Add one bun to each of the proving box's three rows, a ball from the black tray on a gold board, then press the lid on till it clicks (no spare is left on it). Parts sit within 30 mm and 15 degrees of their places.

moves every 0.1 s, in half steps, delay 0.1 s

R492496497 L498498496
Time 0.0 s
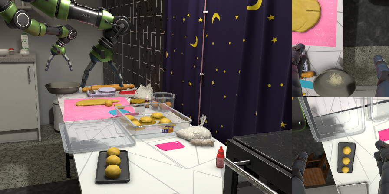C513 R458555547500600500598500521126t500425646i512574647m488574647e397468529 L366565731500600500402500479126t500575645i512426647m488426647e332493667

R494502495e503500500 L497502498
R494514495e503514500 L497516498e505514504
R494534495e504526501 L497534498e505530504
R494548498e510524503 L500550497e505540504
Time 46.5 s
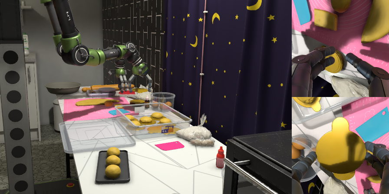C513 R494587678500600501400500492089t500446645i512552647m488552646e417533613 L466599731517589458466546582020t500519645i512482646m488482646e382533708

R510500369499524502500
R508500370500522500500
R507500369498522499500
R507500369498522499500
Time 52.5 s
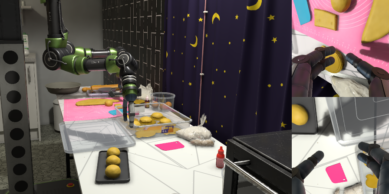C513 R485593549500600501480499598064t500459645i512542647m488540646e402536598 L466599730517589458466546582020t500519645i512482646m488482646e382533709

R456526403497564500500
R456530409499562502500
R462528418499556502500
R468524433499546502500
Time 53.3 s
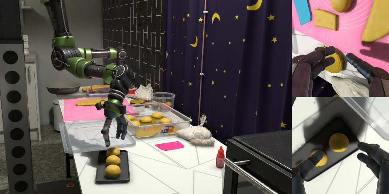C513 R472601518500600500547500588065t500458646i512541647m488540646e414534588 L466599730517589458466545582020t500519645i512482646m488482646e382533709

R497498500
hold
hold
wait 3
L498500503
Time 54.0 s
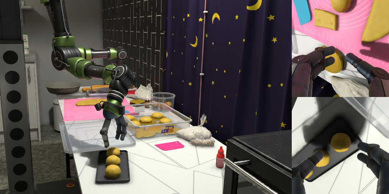C513 R472601518500600500549500587065t500458646i512541647m488540646e414534588 L466599730517589458466545582020t500519645i512482646m488482646e382533709

hold
hold
hold
R497506500
R496516502
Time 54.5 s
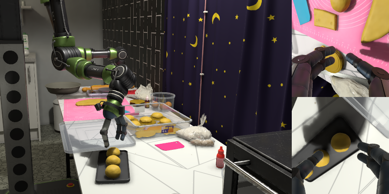C513 R472601518500600500549500587065t500458646i512541647m488540646e414534588 L466599731517589458466546582020t500519645i512482646m488482646e382533709

R496530502
R496538502
R496542502
R496540502
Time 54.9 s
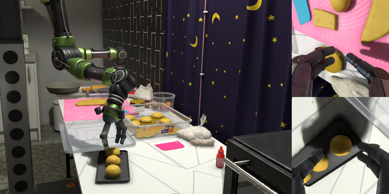C513 R471606518500600500549500587065t500458646i512541647m488540646e414534587 L466599731517589458466546582020t500519645i512482646m488482646e382533709

R497530500
R498520499500500500500
hold
hold
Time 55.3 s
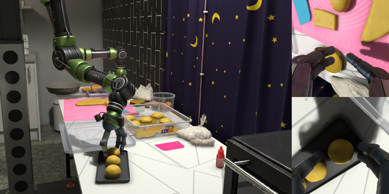C513 R471613518500600500549500587065t500458646i512541647m488540646e415534587 L466599731517589458466545582020t500519645i512482646m488482646e382533709

hold
Rt500504500i500496500m500496500
Rt500505500i500495500m500495500
Rt500505500i500495500m500495500
Rt500505500i500495500m500495500
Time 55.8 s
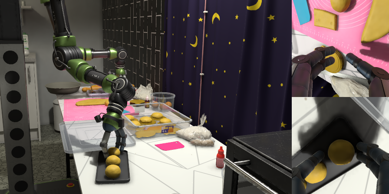C513 R471613518500600500549500587059t500461646i512538647m488538646e416534586 L466599731517589458466545582020t500519645i512482646m488482646e382533709

Rt500505500i500495500m500495500
Rt500505500i500495500m500495500
Rt500505500i500495500m500495500
Rt500505500i500495500m500495500
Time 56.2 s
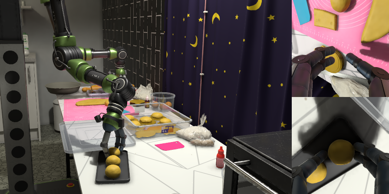C513 R471613518500600500549500587047t500467646i512532647m488532646e416534586 L466599731517589458466545582020t500519645i512482646m488482646e382533709

Rt500501500i500499500m500500501
Rt500503499i500498499m500498499
Rt500506498i500496499m500496499
R499500502
Ri500495499m500496499
Rm500495499
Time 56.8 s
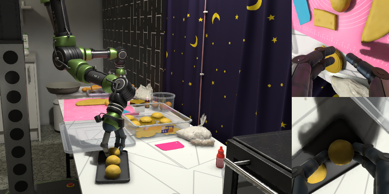C513 R471613518500600500549500587042t500470645i512530646m488530646e416534586 L466599731517589458466545582020t500519645i512482646m488482646e382533709

hold
R497498500
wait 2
R497486500
R500470503
R507450510500494500500
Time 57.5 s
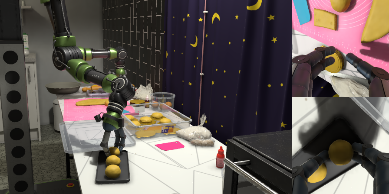C513 R471612518500600500549500587041t500470645i512529646m488529646e415534587 L466599731517589458466545582020t500519645i512482646m488482646e382533709

R516434522500488500500
R528422539500478500500
R543420556500468500500
R557426571500458500500
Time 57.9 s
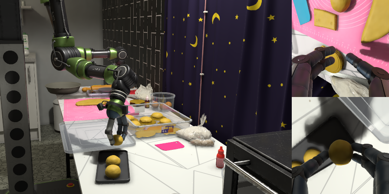C513 R475600523500600500541500591040t500471645i512529646m488529646e413535589 L466599731517589458466545582020t500519645i512482646m488482646e382533709

R565436583500452500500
R569450591500448500500
R572462593503448500500
R575476596503448500500
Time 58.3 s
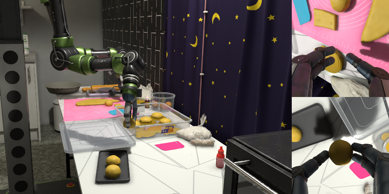C513 R487589538500600499511501599040t500471645i512529646m488528646e411535593 L466599731517589458466545582020t500519645i512482646m488482646e382533709

R579486598501448498500
R580494599501448498500
R582498600501448498500
R582498600501448498500
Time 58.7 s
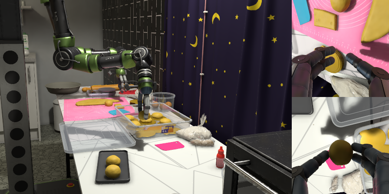C513 R502587556500600499478501598040t500471645i512528646m488528646e414535594 L466599731517589458466545582020t500519645i512482646m488482646e382533709

R581498602501448498500
R579498601501450498500
R579502601503450500500
R577512597503450500500
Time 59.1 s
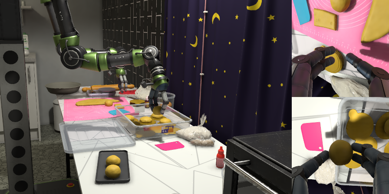C513 R517587575500600499448500585040t500471645i512528646m488528646e421534596 L466599731517589458466545582020t500519645i512482646m488482646e382533709

R572524590501450498500
R562544577501456498500
R548564562501464498500 L497498500
R531578542501474498500
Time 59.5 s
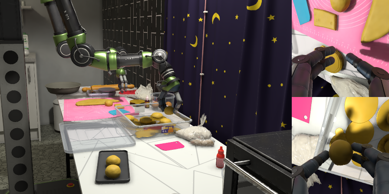C513 R530593591499600499425500566040t500471645i512528646m488528646e430531599 L466599731517589458466545582020t500519645i512482646m488482646e382533709

R517582523501484498500
R508574509
R500562503501498498500
R497542500
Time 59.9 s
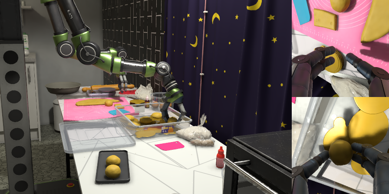C513 R534606595499600500419499558040t500471645i512528646m488528646e436529600 L466599731517589458466546582020t500519645i512482646m488482646e382533709

R496528499
R498514499
R498508499t500503500
Rt500501500i500499500m500499500
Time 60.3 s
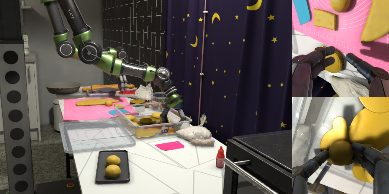C513 R534613595500600500419500558040t500471645i512528646m488528646e438529600 L466599731517589458466546582020t500519645i512482646m488482646e382533709

Rt500499500i500501500m500501500
Rt500498500i500502500m500502500
Rt500496500i500504500m500504500
Rt500495500i500505500m500505500
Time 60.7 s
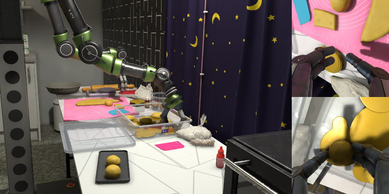C513 R534613595500600500419500558042t500470645i512529646m488529646e438528600 L466599731517589458466546582020t500519645i512482646m488482646e382533709

Rt500493500i500507500m500507500
hold
Ri500504500m500504500
Rt500498500
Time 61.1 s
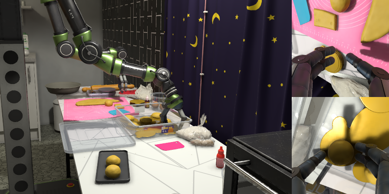C513 R534613595500600500419500558057t500462645i512537646m488537646e438528600 L466599731517589458466546582020t500519645i512482646m488482646e382533709

Rt500498501
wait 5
R497486500
R498470499
R494446495500504500500
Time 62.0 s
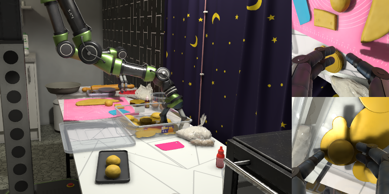C513 R534612595500600500419500558059t500460646i512537646m488537646e438529600 L466599731517589458466546582020t500519645i512482646m488482646e382533709

R490426487500508500500t500498500i500503501m500503501
R479408474500518500500
R473404459500526500500
R459416438500536500500i500501500m500501500
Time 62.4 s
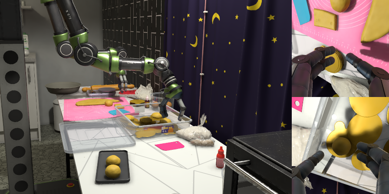C513 R532598592500600500423500564063t500459646i512540647m488540647e433530599 L466599731517589458466546582020t500519645i512482646m488482646e382533709

R448436423500544500500
R439460408499550502500
R434480399499552502500
R430492391499552502500
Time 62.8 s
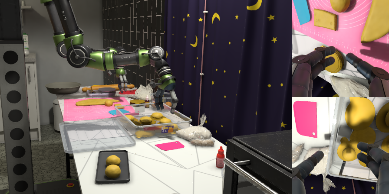C513 R523587578501600500443500582064t500459646i512540647m488540647e427532597 L466599731517589458466546582020t500519645i512482646m488482646e382533709

R428498390499552502500
R428498390499552502500
R427500391499552502500
R428498390500550500500
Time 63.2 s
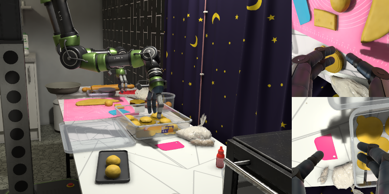C513 R510587558500600500474500596064t500459646i512540647m488540647e421534594 L466599731517589458466546582020t500519645i512482646m488482646e382533709

R428498390499550502500
R427500391499550502500
R427500391499552502500
R429506392499552502500
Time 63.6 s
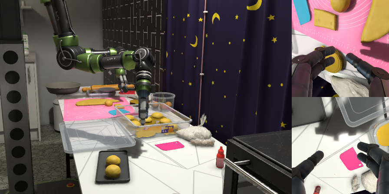C513 R497587538500600501506499600064t500459646i512540647m488540647e419534591 L466599731517589458466546582020t500519645i512482646m488482646e382533709

R430512394499552502500
R432524398497550500500
R433536401497550500500
R438546407499548502500
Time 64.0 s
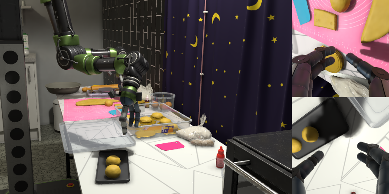C513 R484590518500600501538499593064t500459646i512540647m488540647e421533585 L466599731517589458466546582020t500519645i512482646m488482646e382533709

R443550413499546502500
R453544429500538500500
R463536446498528499500
R476520469497518500500
